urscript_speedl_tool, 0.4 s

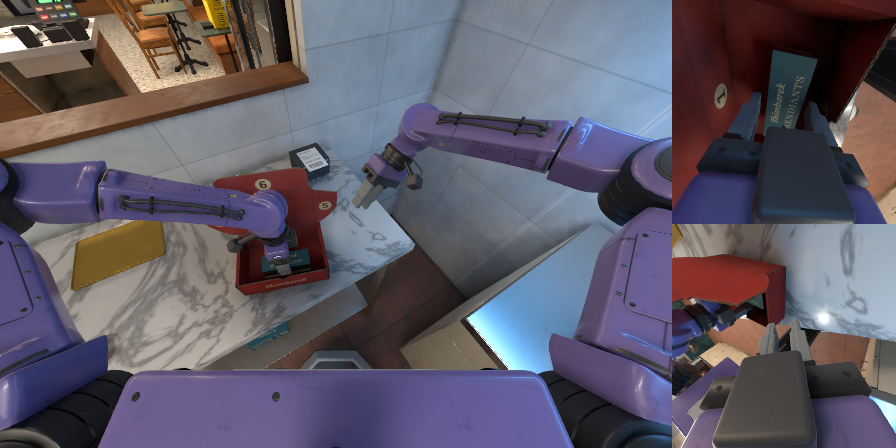R 65 439 375, -51 82 -26, 73 57 36, 21. L -141 558 273, 0 100 0, 20 0 -98, 63. Base. Head 0 55. Camera 612, 0 82 57, 100 0 0

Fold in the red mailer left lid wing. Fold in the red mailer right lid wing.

speedl(in_tool([0.000, 0.000, 0.000, 0.00, 0.00, 0.00]), a=5) # right
rq_move(199) # right
speedl(in_tool([-0.038, 0.004, -0.159, -0.03, 0.04, -0.17]), a=5) # left
rq_move(83) # left
set_base([0.000, 0.000, 0.000])
set_head([0.00, 0.00])
